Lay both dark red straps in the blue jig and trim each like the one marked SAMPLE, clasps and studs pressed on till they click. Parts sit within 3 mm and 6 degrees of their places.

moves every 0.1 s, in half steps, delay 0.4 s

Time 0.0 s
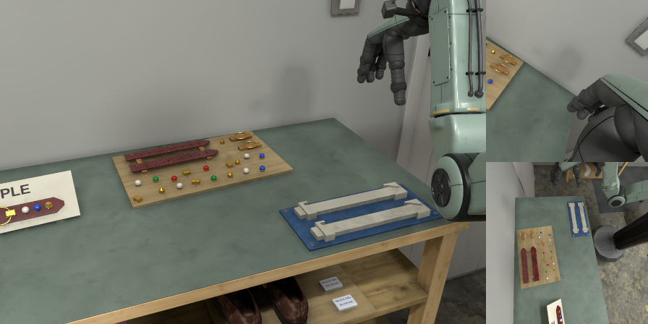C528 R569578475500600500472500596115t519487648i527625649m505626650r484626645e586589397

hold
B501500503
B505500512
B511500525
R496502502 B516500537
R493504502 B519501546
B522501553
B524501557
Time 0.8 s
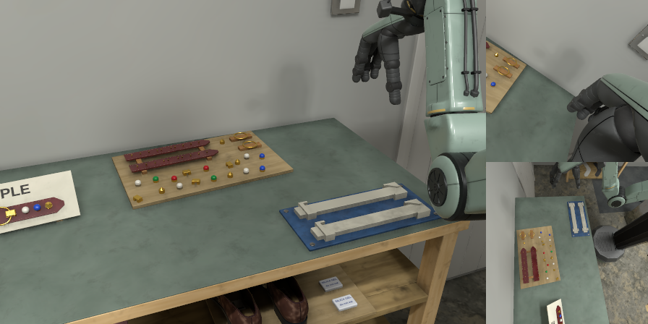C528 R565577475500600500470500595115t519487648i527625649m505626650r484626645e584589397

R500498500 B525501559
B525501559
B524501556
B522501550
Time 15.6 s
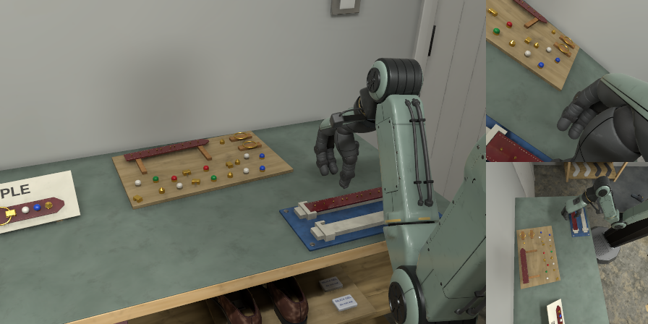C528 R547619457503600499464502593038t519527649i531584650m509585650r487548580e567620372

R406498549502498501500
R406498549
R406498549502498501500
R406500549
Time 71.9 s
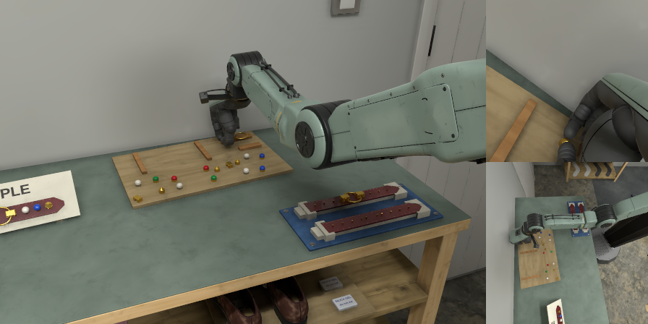C528 R485633521500600500464500593000t522541629i524568631m508552588r487548579e536578416

Rm500500499
R501498498
R502484497500498500500
R508472493
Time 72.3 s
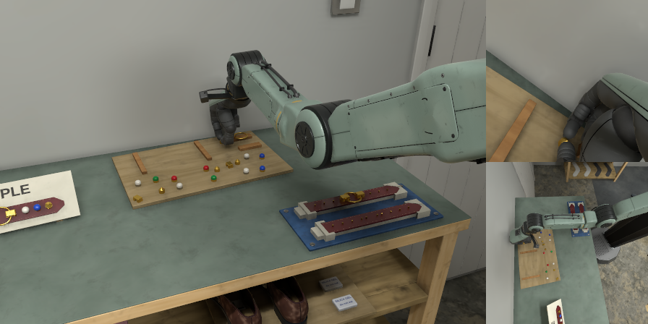C528 R485632521500600500464500593000t522542629i525568631m508553584r487549575e536578417

R528468483500496500500
R547474469500492500500
R565480458500490500500
R573484451498490499500
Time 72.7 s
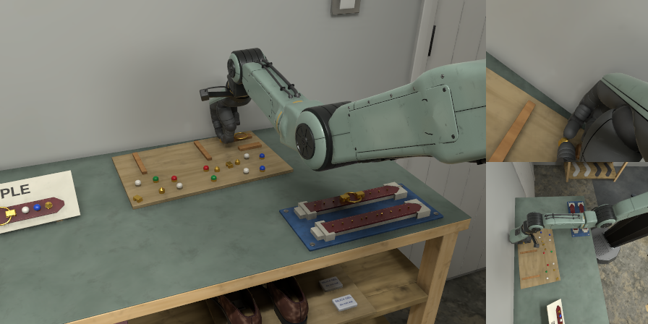C528 R485630521500600500463500593000t522542629i525568631m509553584r487549574e536578416

R579486448498492499500
R585490447498492499500
R588492444496490500500
R589494442496490500500
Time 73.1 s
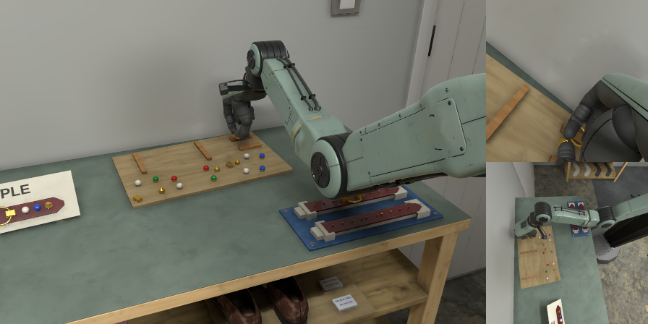C528 R497624514500600501458499591000t522542629i525568631m509553584r487549574e542588411

R589496442497492498500
R589498442497492498500
R589500442498490499500
R589500442498490499500
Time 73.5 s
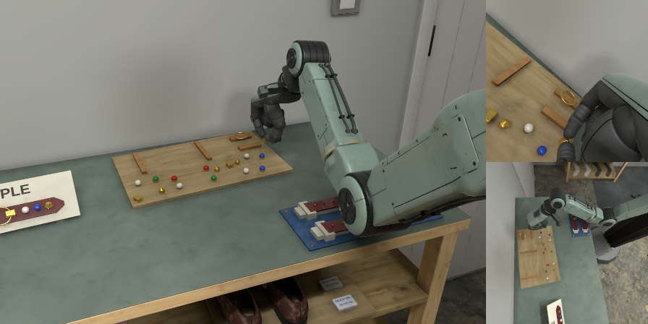C528 R515621502499600501452499588000t522542629i525568631m509553584r487549574e553600403

R589502442496492500500
R589502444496492500500
R589504444497490498500
R589506442498490499500
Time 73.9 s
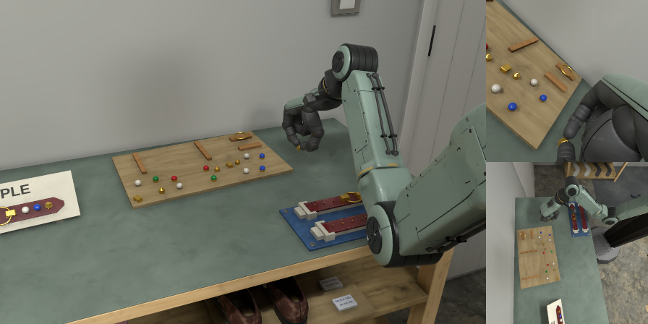C528 R535621489500600502446498584000t522542629i525568631m509553584r487549574e563609394

R587508443498492499500
R583510446496492500500
R572512453496490500500
R561514461498492499500
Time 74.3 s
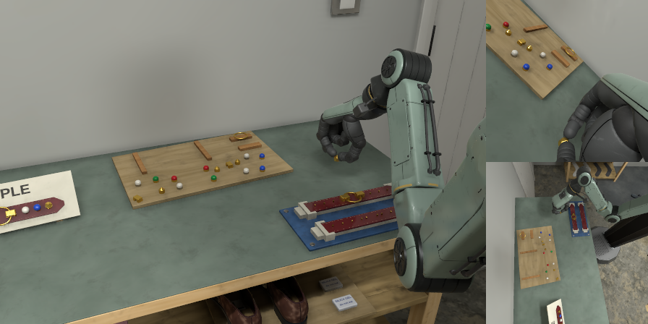C528 R554621476500600501440499580000t522542629i525568631m509553584r487549574e572614386

R545516473498494499500
R530516483498494499500
R515512490
R505506496498498499500
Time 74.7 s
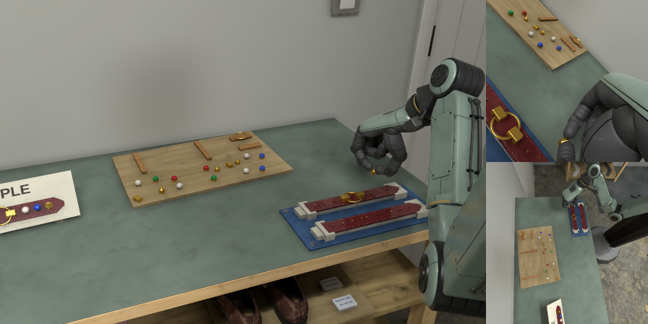C528 R571623465500600501435499576000t522542629i525568631m509553584r487549574e579618379

hold
hold
R498508499
R497518498
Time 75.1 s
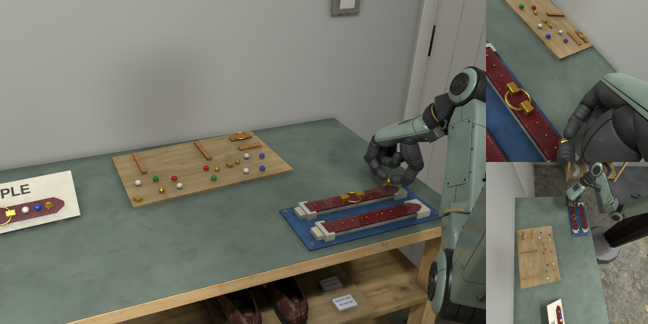C528 R577626462500600500433500574000t522542629i525568631m509553584r487549574e582619375

R497518496
R498512499
R500506500
hold
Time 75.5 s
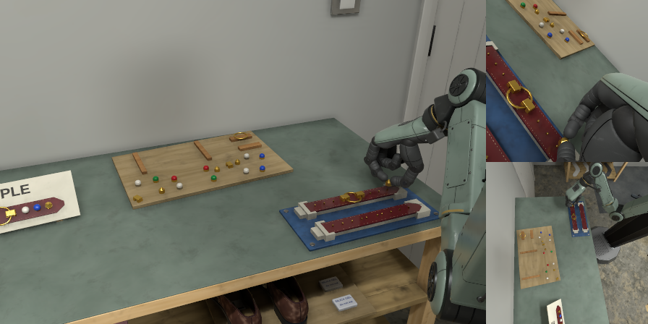C528 R577627461500600500433500574000t522542629i525568631m509553584r487549574e582619375

R500502500
hold
Rt499502499
Rt500501500i500499500
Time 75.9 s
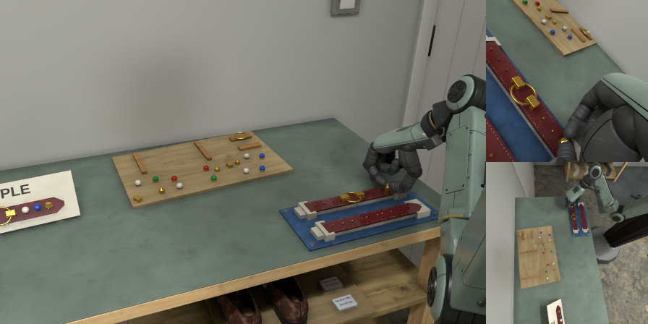C528 R576630461500600500433500574000t522542629i525568631m509553584r487549574e581620373

Rt500499500i500501500
hold
Rt500498500i500502500
hold
Rt500496500i499503500
Rt500495500i499506500m500500502r500500502
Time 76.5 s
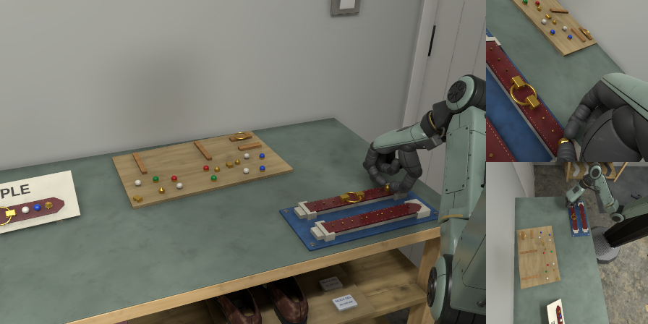C528 R576630461500600500433500574000t522542629i525568631m509553584r487549574e581620373

Rt500497500i499506500m500500504r500499504
Rt500499500m500500503r500499505
R500498500m499500504
R500490500r500500502
R501484498
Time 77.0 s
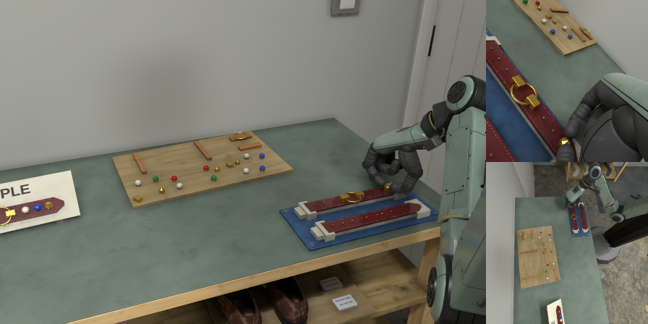C528 R576630461500600500433500574005t522538629i524572631m509553584r487549574e581620373

R508484490m500500501
R513488484
R517494482
R513500484
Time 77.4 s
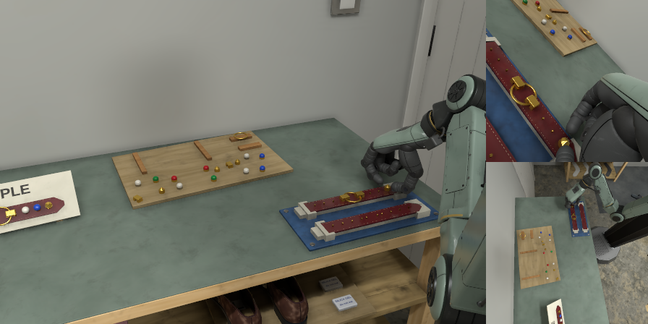C528 R576629461500600500433500574008t522537629i523576631m508552589r487548579e581620373

R508506490
R504510497
R500514500
R500516500
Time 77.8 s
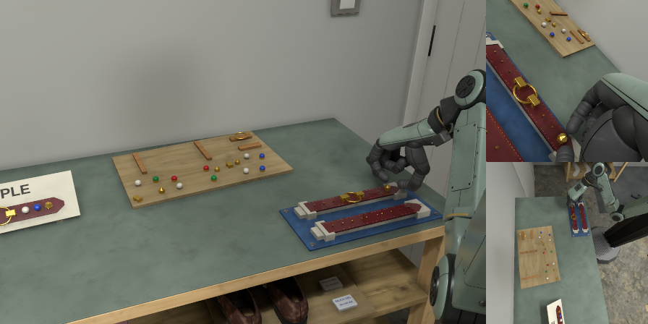C528 R579627458500600500433500574008t522537629i523576631m508552589r487549579e582620373

R500522500
R501524498
R501524498
R501520498i499503505
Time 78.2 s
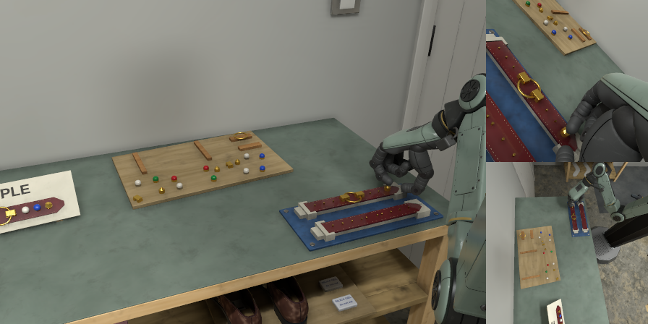C528 R580628457500600500433500574008t522537629i524575630m508552589r487549579e582620371

R502508497
R502494497i498504507
R501482498
R500474500498498499500
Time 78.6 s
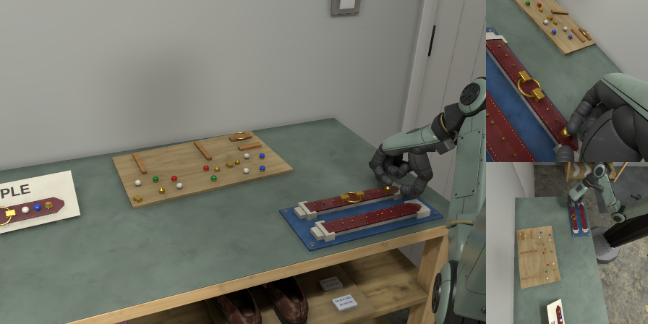C528 R580629458499600502433498574007t522537629i524574627m508552589r487549579e582620370

R500480500i500500499
Ri500498497
hold
hold
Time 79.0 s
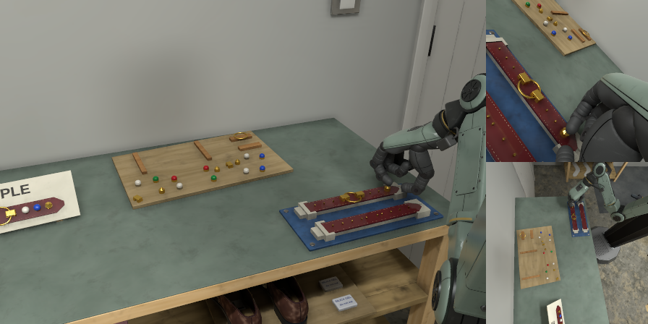C528 R580628457500600500433500574008t522537629i523576632m508552590r487549579e583620372

R485488510500504500500
R470480520500508500500
R452480533500510500500
R436484540500512500500
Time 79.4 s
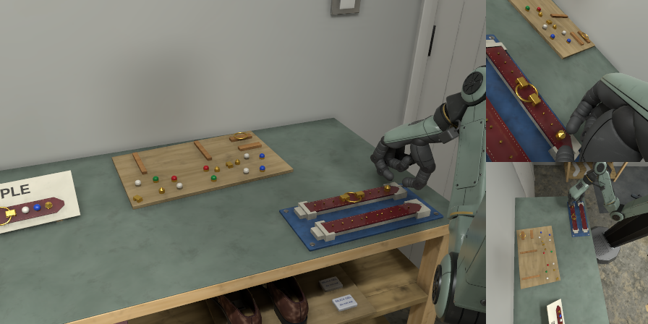C528 R580624457500600500432500573008t522537629i523576631m508552590r487549579e583619373

R424488549500512500500
R417492554503512499500
R413496557502512501500
R413498557502512501500
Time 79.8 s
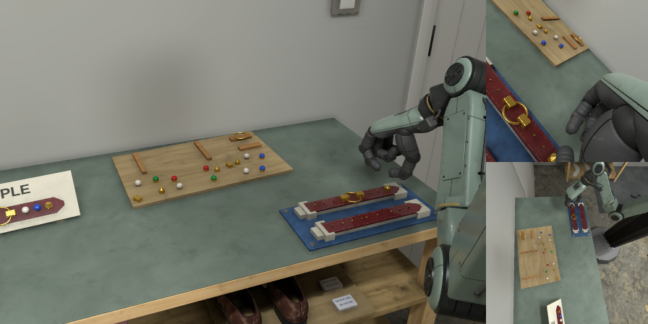C528 R572621462500600499437500578008t522537629i523576631m508552590r487549579e581618377

R413500557502512501500
R412502559502512501500
R412506559503512499500
R413510557503512499500
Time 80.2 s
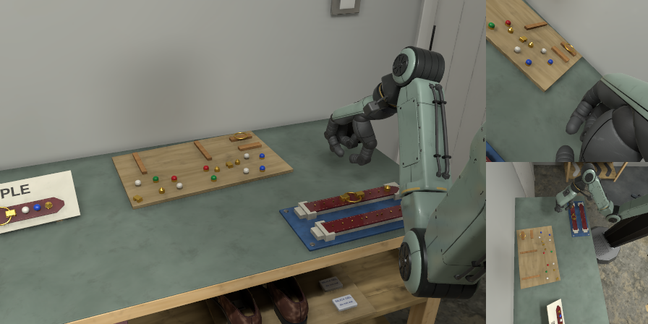C528 R554619475500600499444501583008t522537629i523576631m508552590r487549579e574615384

R416512556502512501500
R420514554502512501500
R431520546504510500500
R443524537504510500500
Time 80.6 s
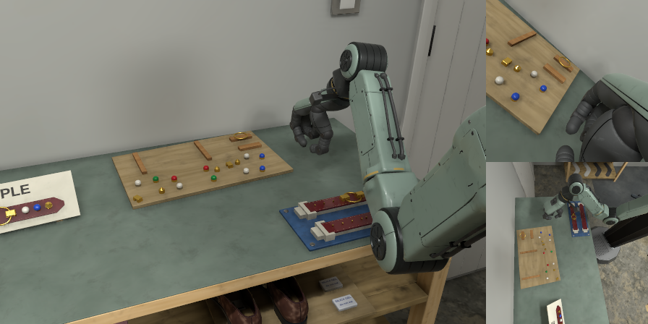C528 R537620486500600499451501587008t522537629i523576631m508552590r487549579e564610392

R460526526502508501500
R478526515502506501500
R492518507
hold
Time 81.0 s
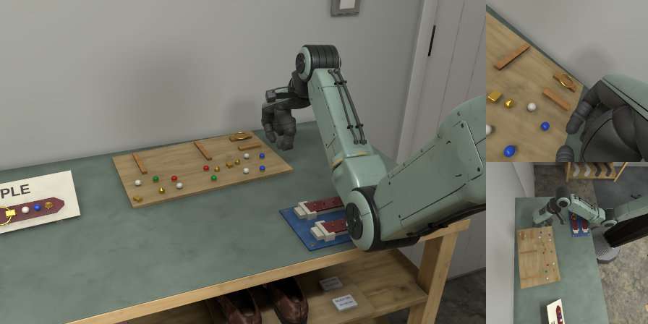C528 R518624498501600499460501591008t522537629i523576631m508552590r487549579e555605398

hold
hold
R494508499
R486516497
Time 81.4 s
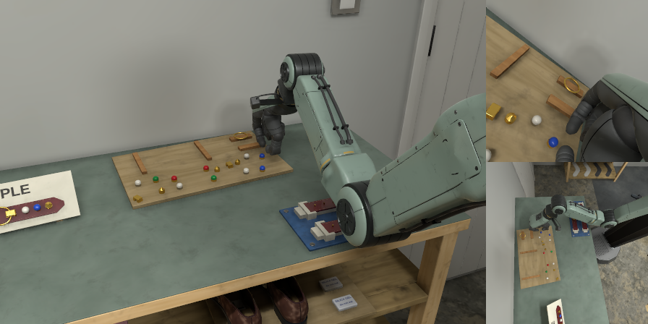C528 R513628502500600499463501593008t522537629i523576631m508552590r487549579e552603399

R487522495
R494522499
R500516500
R500510500
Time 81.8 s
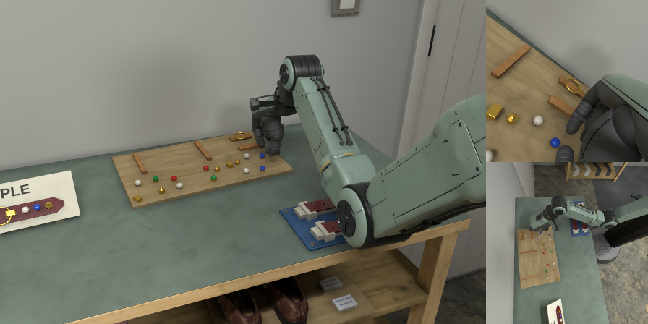C528 R512629501500600500463500593008t522537629i523576631m508552590r487549579e552603399

R500506500
hold
Rt500501500i500498500
R500502500500502500500t500504500i501495500
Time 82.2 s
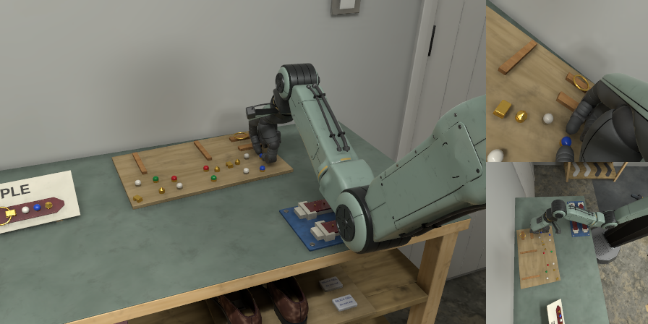C528 R511633501500600500463500593008t522537629i523576631m508552590r487549579e551604398

hold
Ri500495501
Rt500502500i500496501
Rt500502500i500495501
Rt500499500i500499500
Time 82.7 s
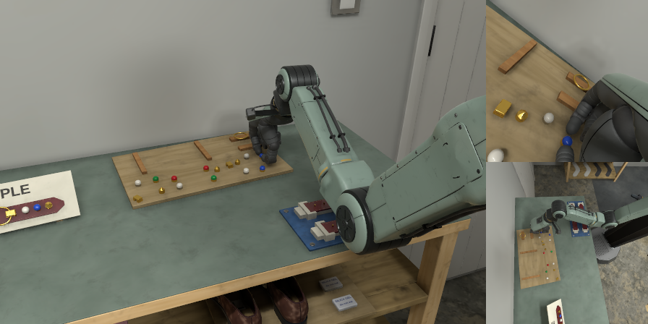C528 R511634501500600500464500593006t522538629i524574630m508552590r487549579e551605397

Rt500500499i500499499m500500498r500500499
Rm500500497r500500497
Rt500503498i500497499m500500496
R500500500t500503499i500498500m500500496r500500497
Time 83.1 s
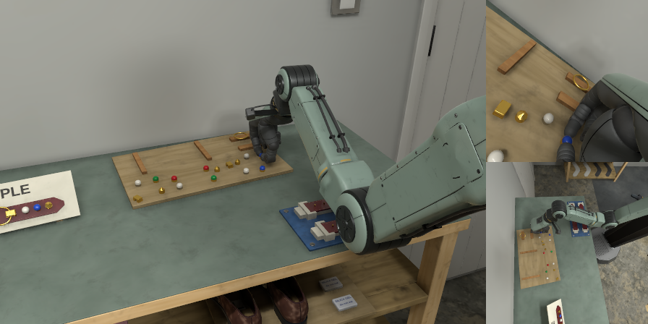C528 R511634501500600500464500593001t522541629i524569631m508552590r487549579e551605397

Rr500501497
R500498500m500500498
R500496500
R500496500
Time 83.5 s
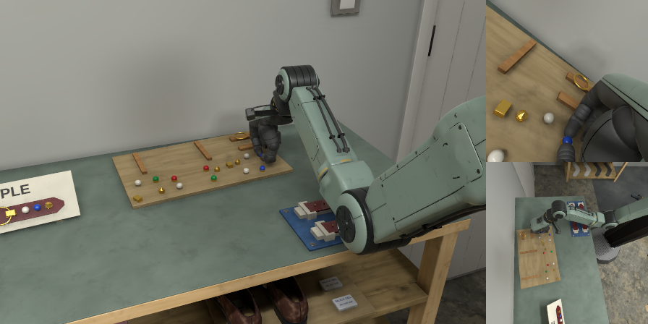C528 R511634501500600500464500593001t522540628i524568630m508552587r487549577e551605397

hold
hold
R503484499
R507468495
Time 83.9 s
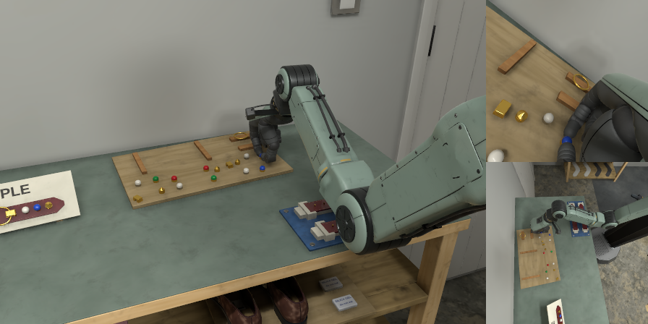C528 R511633501500600500464500593000t522541628i524568631m508552584r487550574e551604397

R526464482t501501500
R545468468
R564474455r500500501
R578480447m500500501
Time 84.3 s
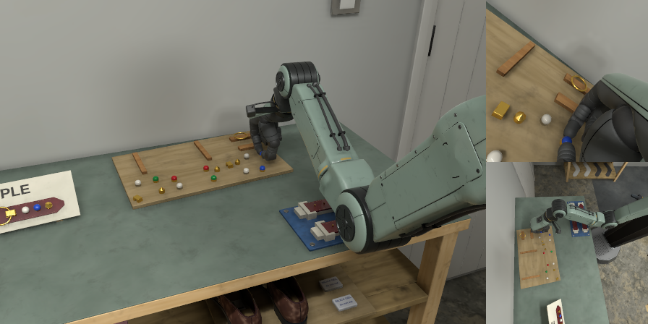C528 R511631501500600500464500593000t522541628i524568631m508552584r487550574e551604398

R585486442
R588490441
R588496441
R589498440
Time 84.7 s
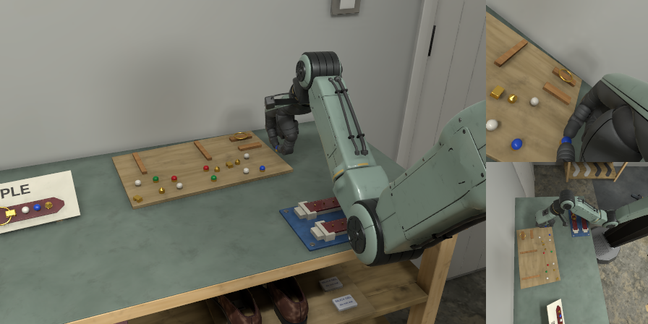C528 R520625494500600501464499593000t522541629i524568631m508552584r487550574e555608394

R589500440
R588504441
R585508442
R581510445
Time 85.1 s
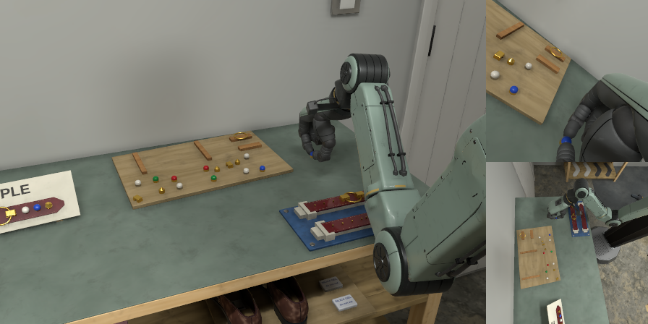C528 R541622480500600501464499593000t522541629i524568631m508552584r487550575e564614385

R570514452
R556516460
R541518472
R526518482
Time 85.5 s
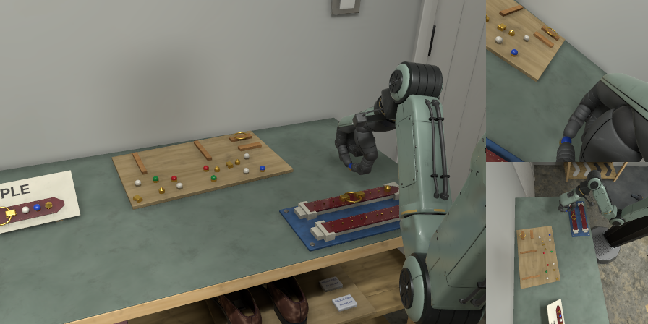C528 R560623467500600501464499593001t522541629i524568631m508552584r487550575e572619375

R512514491
hold
hold
hold
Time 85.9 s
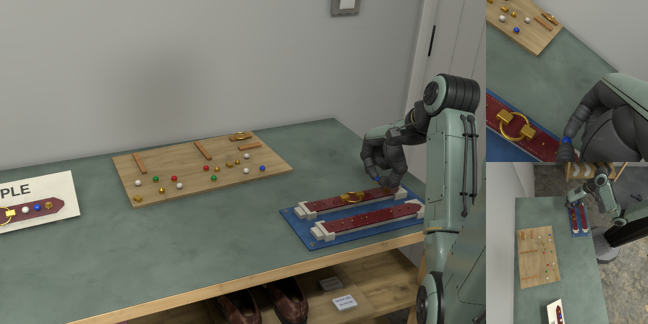C528 R571626460500600500464499593001t522541629i524568631m508552584r487550575e576622367

R497508501
R495516502
R496516500
R498512499
hold
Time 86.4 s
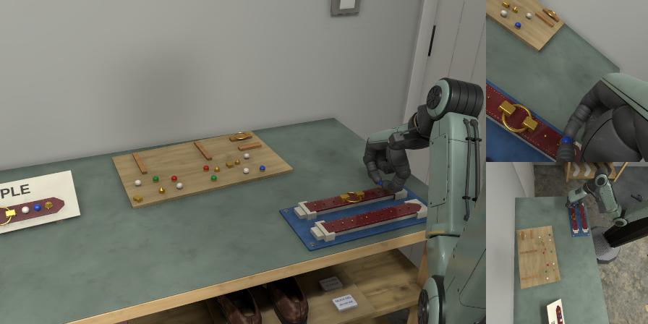C528 R572627459500600500464500593001t522541629i524568631m508552584r487550575e576623366

hold
hold
Rt500501500
Rt500501500i500499500
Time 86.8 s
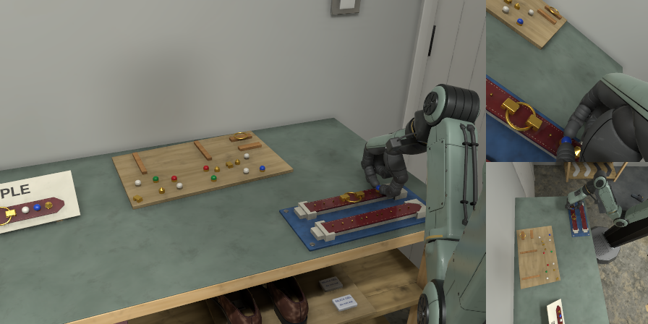C528 R572630459500600500464500593001t522541629i524568631m508552584r487550575e576623364

Rt500499500i500501500
hold
Rt500498500i500502500
Rt500498500i500502500
